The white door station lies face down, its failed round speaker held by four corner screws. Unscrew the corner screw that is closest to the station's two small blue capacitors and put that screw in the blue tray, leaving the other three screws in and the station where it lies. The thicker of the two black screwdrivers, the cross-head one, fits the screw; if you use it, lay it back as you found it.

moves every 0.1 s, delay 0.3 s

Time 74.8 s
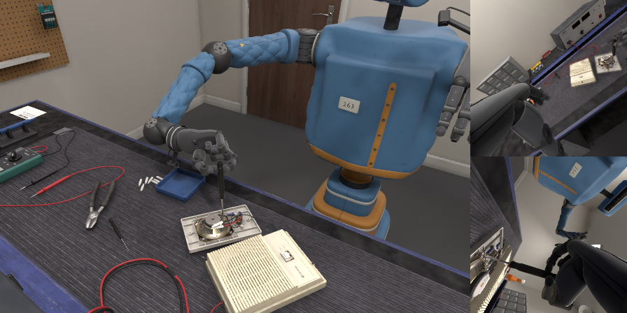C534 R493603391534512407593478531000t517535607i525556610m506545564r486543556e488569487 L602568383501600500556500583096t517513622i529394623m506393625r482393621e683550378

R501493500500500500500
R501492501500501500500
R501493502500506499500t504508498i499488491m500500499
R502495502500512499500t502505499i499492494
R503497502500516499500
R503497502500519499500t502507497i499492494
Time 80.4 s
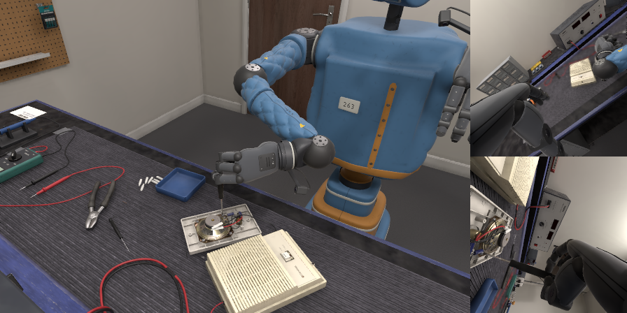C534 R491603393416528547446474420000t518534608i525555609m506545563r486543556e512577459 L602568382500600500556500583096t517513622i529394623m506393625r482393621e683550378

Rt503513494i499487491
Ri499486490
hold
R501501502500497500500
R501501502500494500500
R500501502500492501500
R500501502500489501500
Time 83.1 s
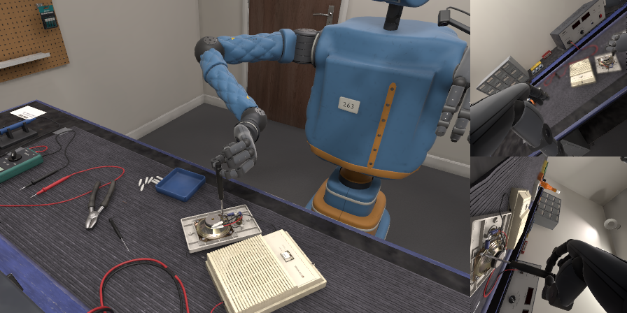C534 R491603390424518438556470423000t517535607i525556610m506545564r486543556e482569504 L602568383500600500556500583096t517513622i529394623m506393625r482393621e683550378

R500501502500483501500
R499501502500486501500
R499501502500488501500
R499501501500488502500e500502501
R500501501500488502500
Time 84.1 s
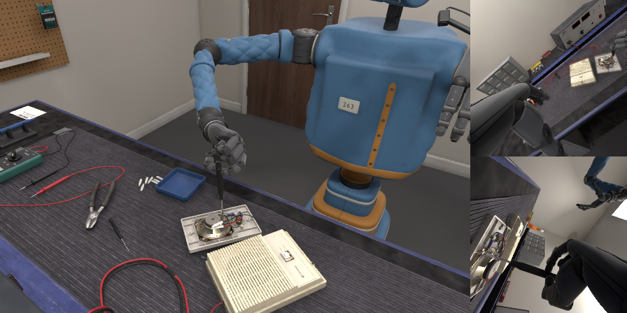C534 R492603390465514407588472462000t517535607i525556610m506545564r486543556e480573515 L602568383501600500556500583096t517513622i529394623m506393625r482393621e683551378

R500501501500482502500t505512495i499485488
R500501501500482502500
R500501501500482502500
R500502501500482502500
R500502500500482502500
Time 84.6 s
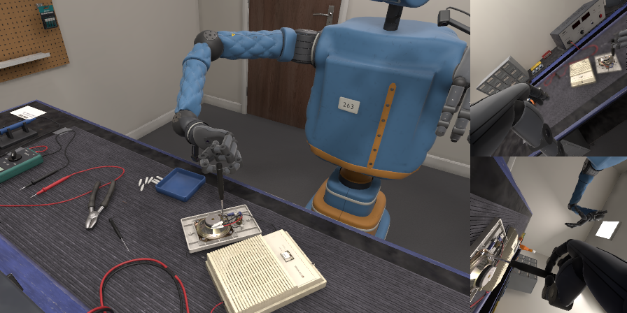C534 R493603390499512401597475496000t517535607i525556610m506545564r486543556e482565504 L602568383501600500556500583096t517513622i529394623m506393625r482393621e683550378

R500502501500483502500
R501502501501490501500
hold
hold
R501499501500499501500
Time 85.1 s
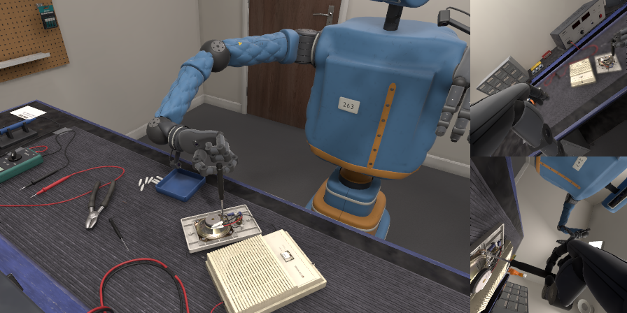C534 R493603390528512405594478525000t517535607i525556610m506545564r486543556e488569488 L602568383501600500556500583096t517513622i529394623m506393625r482393621e683550378

R501496500
R501494500
R501492502500501500500
R502494502500507500500t504508498i499488491m500500499
R502495501500512500500t502505499i499492494
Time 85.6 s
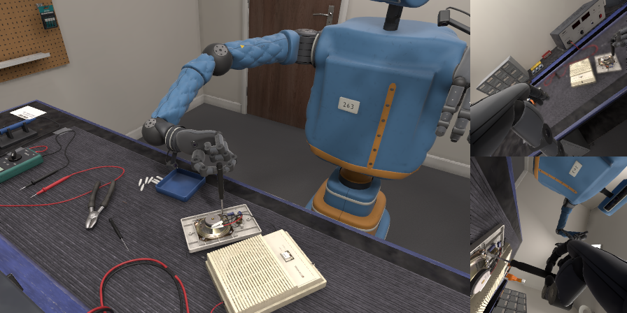C534 R493603389534513407593478531000t517535607i525556610m506545564r486543556e489570486 L602568383501600500556500583096t517513622i529394623m506393625r482393621e683551378

R502497502500516499500i499491493
R502497502500519499500t502508497i499490493
R503497502501521499500t502509496i499489492
R503497501501522498500t502511495i499488491
R503496501500524498500t503512495i499487491
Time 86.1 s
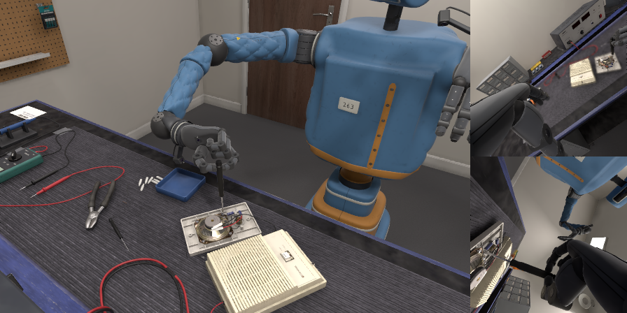C534 R493601389518513403596478515000t518534608i525555609m506545563r486543556e485565495 L602568383501600500556500583096t517513622i529394623m506393625r482393621e683550378

R502498501501525499500t503513494i499486490
R502498502501519499500
R502499502501512499500
R501499501500509500500t503511495i499487491
R501498500500509500500t502507497i499491493
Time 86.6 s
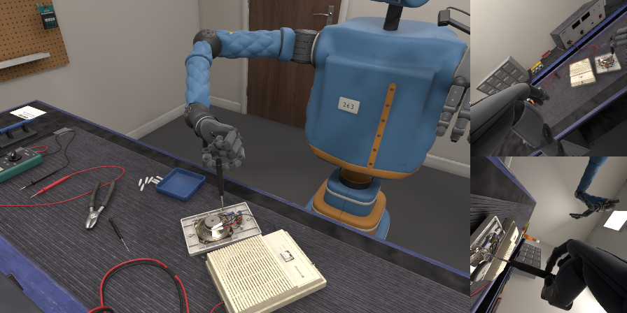C534 R492600389476514404593475473000t517534608i525555609m506545563r486543556e480567513 L602568383501600500556500583096t517513622i529394623m506393625r482393621e683550378

R502498501500509500500t502506498i499492495
R503498501499508500500
R503497501499509500500
R503497500500513499500t502506498
R502499500501516499500t502507497i499491494
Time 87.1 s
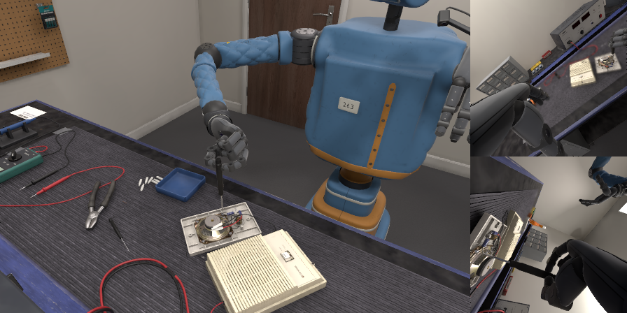C534 R492600390458516411585474455000t517534608i525555609m506545563r486543556e480579518 L602568383501600500556500583096t517513622i529394623m506393625r482393621e683551378

R501500500501516499500t502509496i499490493
R500499500501519499500t503510496i499489492
R501499499501526499500t502509497i499490493
R502499499501530498500t503510496i499489492e512492455
R502500499501531498500t503512495i499488491
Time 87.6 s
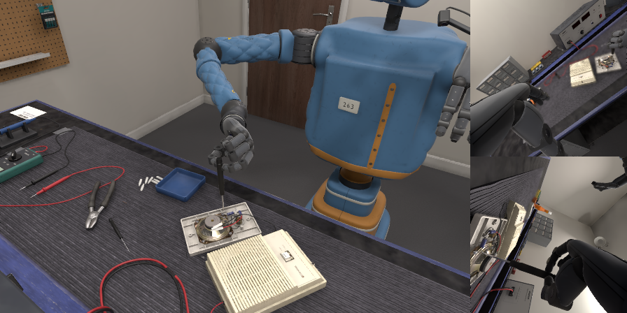C534 R492600390438517423572473436000t517534608i525555609m506545563r486543556e480572512 L602568383501600500556500583096t517513622i529394623m506393625r482393621e683550378

R502499500501531498500t503513494i499486490
R502500500501531498500
R502499499501530498500e526507453
R501499499500529498500
R501499499500527498500
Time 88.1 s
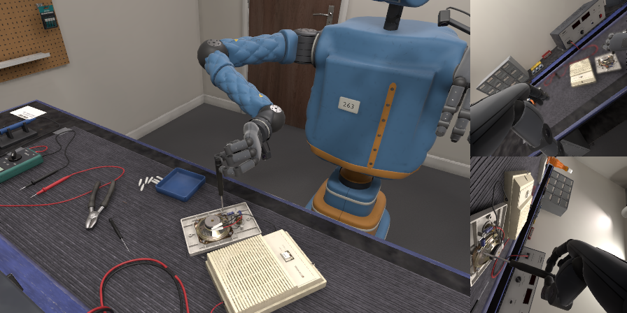C534 R491600391408521466528473408000t517534608i525555609m506545563r486543556e486570491 L602568382501600500556500583096t517513622i529394623m506393625r482393621e683550378

R501500499500525498500
R501500499500523499500e528506471
R500501500500521499500
R500499500499518499500
R500500500499516499500t503510495i499489492
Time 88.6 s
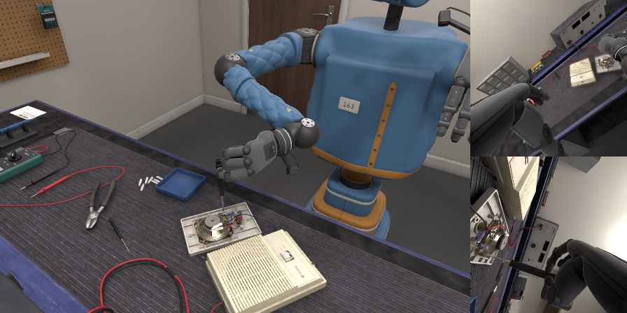C534 R491601392404524516478475406000t517534608i525555609m506545563r486543556e500574470 L602568382501600500556500583096t517513622i529394623m506393625r482393621e683550378

R499500501500512499500t502506498i499493495
hold
R500498502500501500500
hold
hold
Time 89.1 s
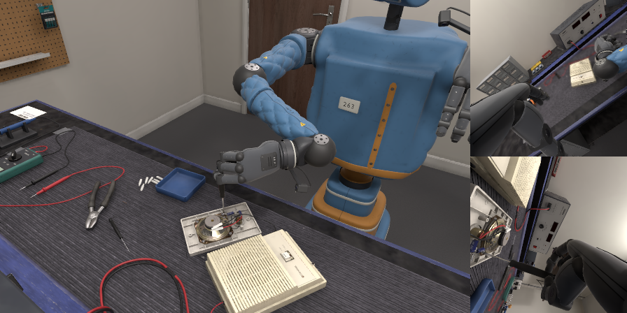C534 R491602392415526546448476418000t517534608i525555609m506545563r486543556e512577459 L602568382501600500556500583096t517513622i529394623m506393625r482393621e683550378

R499497500
R498495499
hold
hold
hold
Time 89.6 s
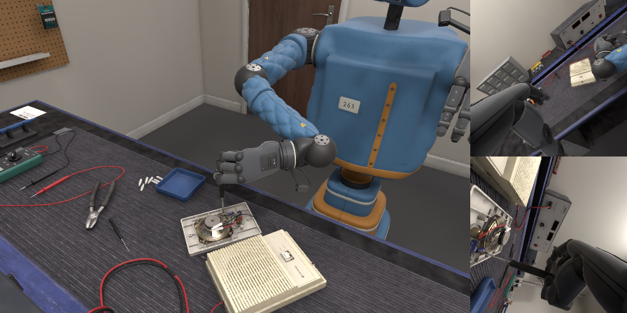C534 R491602392416526547447476419000t517534608i525555609m506545563r486543556e513577458 L602568382500600500556500583096t517513622i529394623m506393625r482393621e683550378

R499500501
R499501501
R500501502
R501501502
R500501502
R500501502
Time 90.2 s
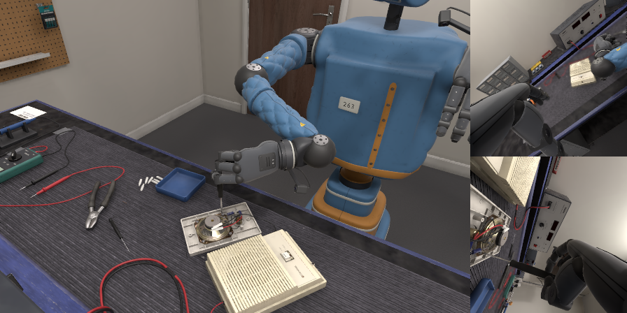C534 R491602391416526547447476419000t517534608i525555609m506545563r486543556e513577458 L602568382500600500556500583096t517513622i529394623m506393625r482393621e683550378

R500502502
R500502502
R500502502t502507497i499492495
R500502502t502508496i499491494m500500501
Rt502510496i499490493
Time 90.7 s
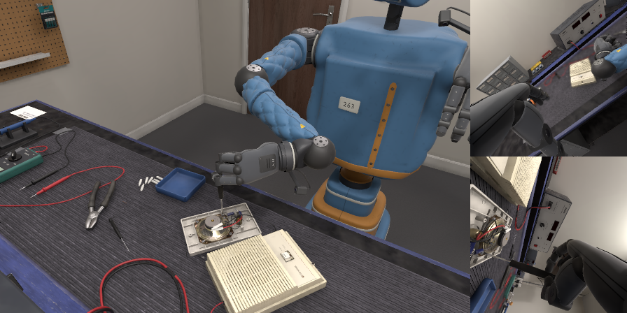C534 R491603392416526547447476419000t517534608i525555609m506545563r486543556e513578458 L602568382500600500556500583096t517513622i529394623m506393625r482393621e683550378

Rt503511495i499488492
Rt503512494i499487491
Rt504514493i499486490
hold
R501501502500497500500
R501501502500495500500
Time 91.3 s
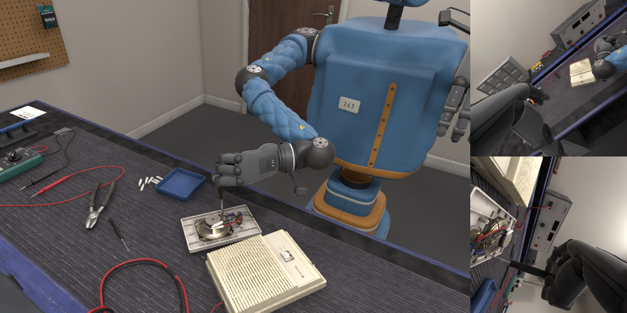C534 R491603392416526547447476419000t517534608i525555609m506545564r486543556e513578458 L602568382500600500556500583096t517513622i529394623m506393625r482393621e683550378

R500501502500492500500
R500501502500489501500
R500501502500486501500e482495515
R500501502500483501500
R500501503500482501500
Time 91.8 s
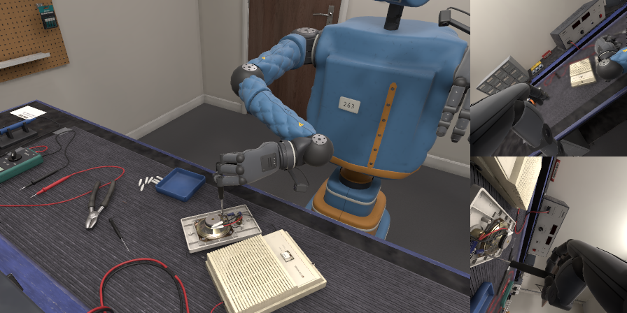C534 R491603392412526541453475415000t517534608i525555609m506545564r486543556e510578461 L602568382500600500556500583096t517513622i529394623m506393625r482393621e683550378

R501501503499482501500
R501501503499482501500
R501501503500482502500e481494523
R500501503500482502500
R500501503500482501500
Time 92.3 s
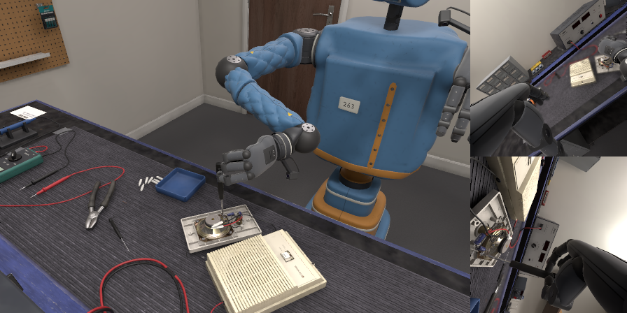C534 R491603391403523509485473405000t517534608i525555609m506545564r486543556e500575470 L602568383500600500556500583096t517513622i529394623m506393625r482393621e683550378

R500501503500482501500
R500501503500481501500e485494526
R501501502500481501500
R501501503499482501500
R500501503499482501500
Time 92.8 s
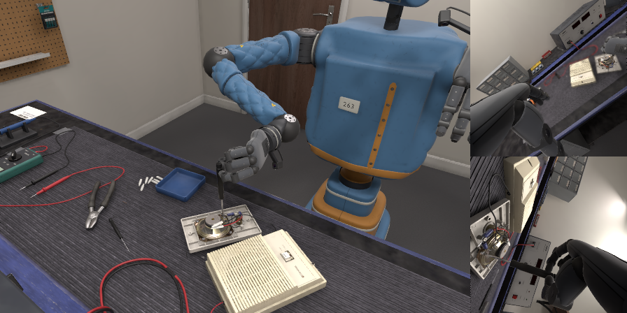C534 R491603391405520477517473405000t517535607i525556610m506545564r486543556e490572483 L602568383500600500556500583096t517513622i529394623m506393625r482393621e683550378

R500501503500481502500
R500501503500481502500t504513494e492497524
R500501503500481501500
R500501502500481501500
R500501502499482501500
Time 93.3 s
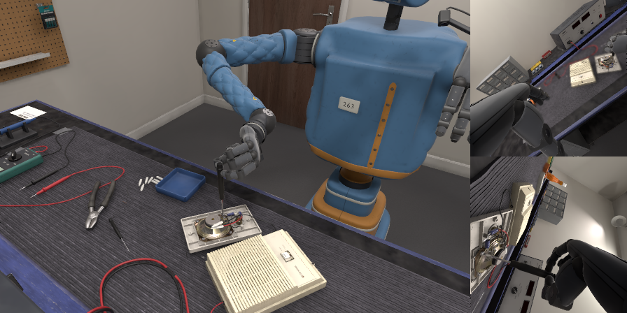C534 R492603390418517446549473417000t517535607i525556610m506545564r486543556e484570498 L602568383500600500556500583096t517513622i529394623m506393625r482393621e683550378

R500501503499482501500
R500500503500481501500
R500500502500483501500
R499500502500486502500e499509510
R499501502500488502500
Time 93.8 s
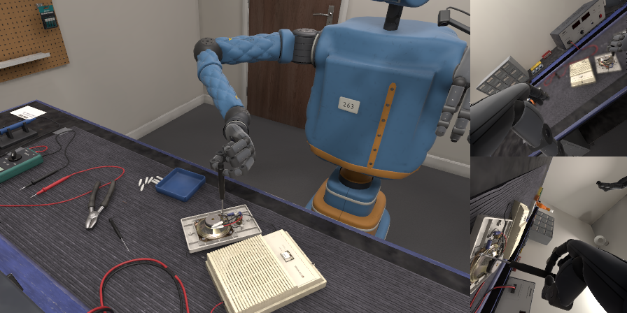C534 R493603390440514421574473439000t517535607i525556610m506545564r486543556e480572511 L602568383500600500556500583096t517513622i529394623m506393625r482393621e683550378

R499501502500488501500e500501501
R500501502500488501500t504512495
R500501502500487501500
R501501501500485501500
R500501501500483501500
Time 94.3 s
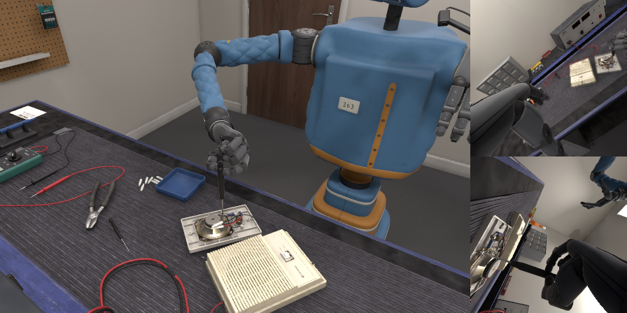C534 R493603390461512409588475459000t517535607i525556610m506545564r486543556e480576516 L602568383501600500556500583096t517513622i529394623m506393625r482393621e683551378

R500501502501482502500
R500501502501481502500
R499501502500481502500
R499502501500482502500
R500502501500482502500i499485488
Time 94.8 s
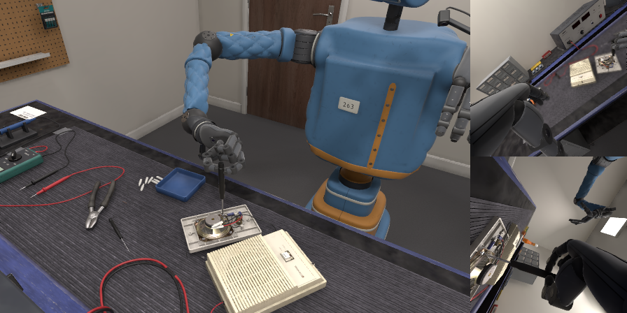C534 R493603390489511401596477487000t517535607i525556610m506545564r486543556e481567510 L602568383501600500556500583096t517513622i529394623m506393625r482393621e683550378

R500502502500482502500
R499502501500482502500
R500502501500484502500
R501502502501490501500
hold
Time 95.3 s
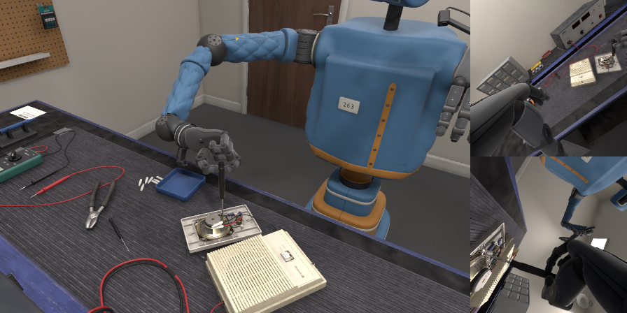C534 R494603391522510403596480520000t517535607i525556610m506545564r486543556e484566496 L602568383501600500556500583096t517513622i529394623m506393625r482393621e683550378

hold
hold
R501499500
R501496500
R501493500
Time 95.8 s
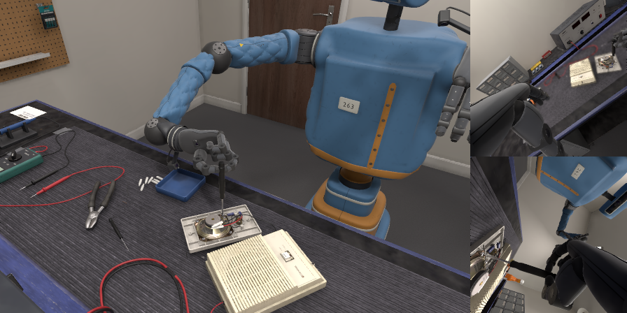C534 R494603391534511406593481531000t517535607i525556610m506545564r486543556e488569488 L602568383501600500556500583096t517513622i529394623m506393625r482393621e683550378

R500492501500501500500t504510497i499486489
R501493501500506500500t503506499i499490493m500500499
R502495501499512499500t502505499i499492495
R502497502499516499500t502506498i499492494
R502497502500518499500t502508496i499491493
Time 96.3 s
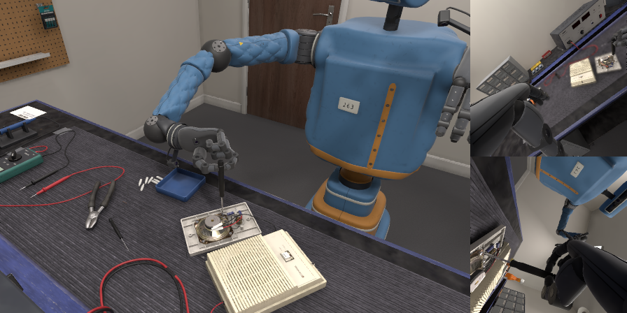C534 R494601390532511406594481529000t517534608i525555609m506545564r486543556e488568488 L602568382501600500556500583096t517513622i529394623m506393625r482393621e683551378

R503497502500521498500t502510496i499490493
R503497501500523498500t502511495i499489492
R502497501500525498500t503512495i499487491
R502497501501525498500t503514494i499486490
R502499501501519498500
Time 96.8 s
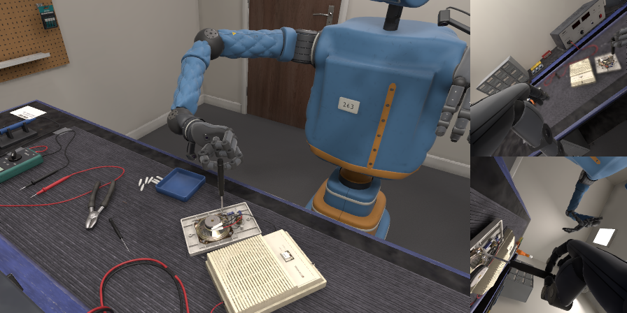C534 R494600390503510401598478501000t517534608i525555609m506545563r486543556e482564504 L602568383501600500556500583096t517513622i529394623m506393625r482393621e683550378

R502499501500513499500
R501499501500511500500t503512494i499488491
R502498501500510500500t502507497i499491494
R503497501500509499500t502506498i499493495e501511500
R503497500500510499500t502507497i499492494
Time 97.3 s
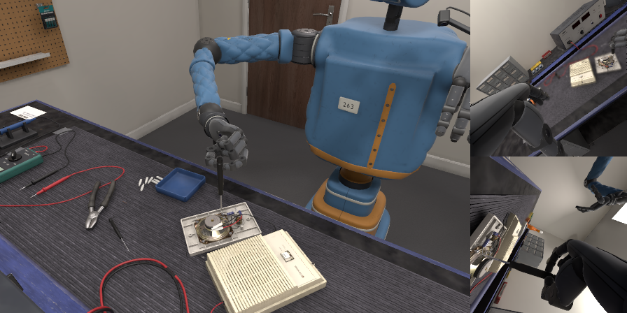C534 R493600390466512407590475464000t517534608i525555609m506545563r486543556e480573516 L602568383501600500556500583096t517513622i529394623m506393625r482393621e683550378

R503498500499513499500t502506498i499493495
R501499500500515499500
R500499500501516499500
R501499500501518499500t502507497i499492495
R502499499501524498500t503509496i500491494m500500501
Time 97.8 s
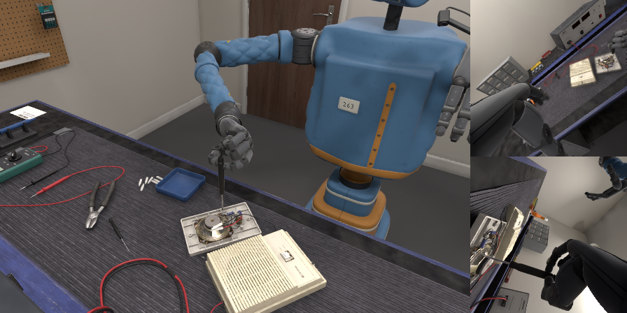C534 R493600390446513417579473444000t517534608i525555609m506545563r486543556e480576516 L602568383501600500556500583096t517513622i529394623m506393625r482393621e683550378

R502499499501530498500t503510496i499490493e510494457
R502500499501532498500t503512495i499488492
R501500498501531498500t503513494i499487491
R501500499500531497500t503514493i499487490e523506450
R501500499500530497500
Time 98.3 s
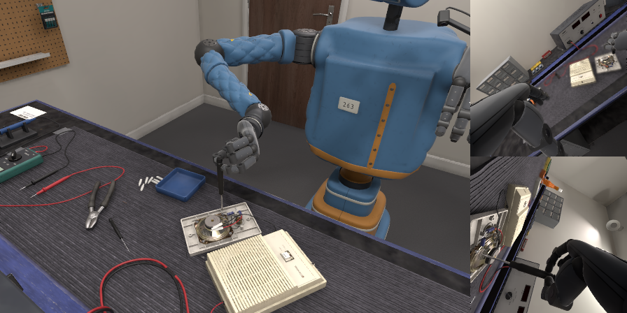C534 R492600391416516448547473416000t517534608i525555609m506545564r486543556e482571502 L602568383501600500556500583096t517513622i529394623m506393625r482393621e683550378

R501499498500528498500
R501500498500527498500
R500500499500526498500
R500500499500524498500
R500500500500521498500t503512494i499488491e527505474
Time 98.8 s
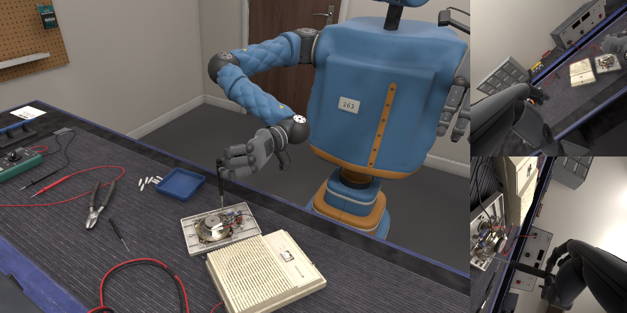C534 R491601391402521500494474404000t517534608i525555609m506545564r486543556e494575478 L602568382501600500556500583096t517513622i529394623m506393625r482393621e683550378

R500500500500519498500t503514494i499487491
R499499500500516499500t503511495i499489492m500500499
R499500500500513499500t503508497i500492495
Rt502506497i499493495
hold
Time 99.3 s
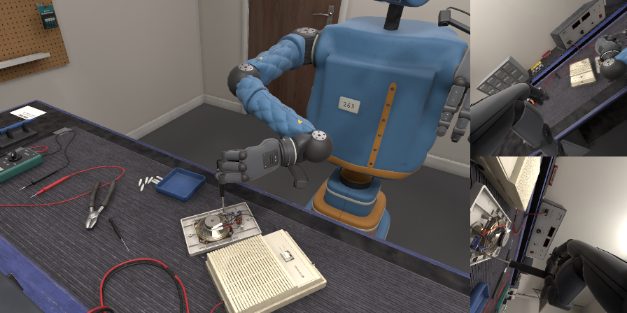C534 R492602392411524540455475414000t517534608i525555609m506545564r486543556e508578462 L602568382500600500556500583096t517513622i529394623m506393625r482393621e683550378

hold
R499496500
R498494498
hold
hold
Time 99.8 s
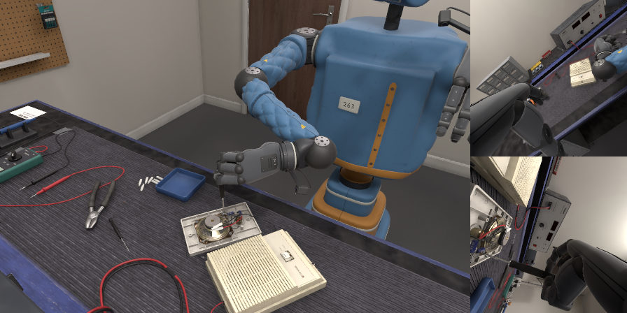C534 R492602392415525547448476418000t517534608i525555609m506545563r486543556e513579459 L602568382500600500556500583096t517513622i529394623m506393625r482393621e683550378

hold
R499500501
R499501501
R499501502500501500500
R500501502
R500501502
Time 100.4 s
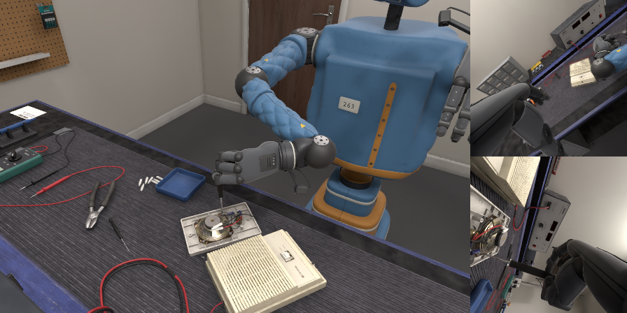C534 R491601391415525547448476418000t517534608i525555609m506545563r486543556e513579458 L602568382500600500556500583096t517513622i529394623m506393625r482393621e683550378

R500501502
R500501502
R500502502
R500502502
R500502502t502508497i499492495
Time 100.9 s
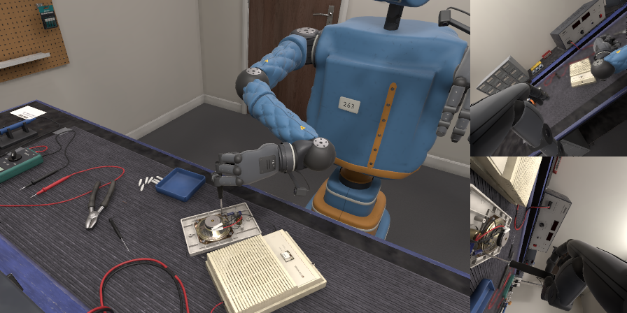C534 R491602391416525548447475419000t517534608i525555609m506545563r486543556e514580458 L602568382500600500556500583096t517513622i529394623m506393625r482393621e683550378

R500502502t503510496i499491494m500500501
Rt503511495i499489493
Rt504512495i499488492
Rt504513494i499487491
R500501502500499500500t504514494
R500501502500497500500
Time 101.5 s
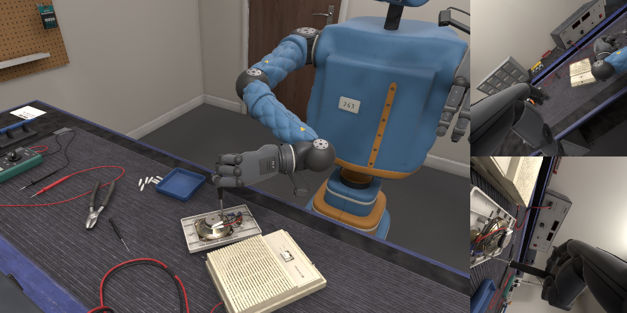C534 R491603391416525548447475419000t517534608i525555609m506545564r486543556e514580458 L602568382500600500556500583096t517513622i529394623m506393625r482393621e683550378

R500501502500495500500
R501501502500492500500
R501501502500489501500
R500501502500485501500e482496514
R500501502500483501500
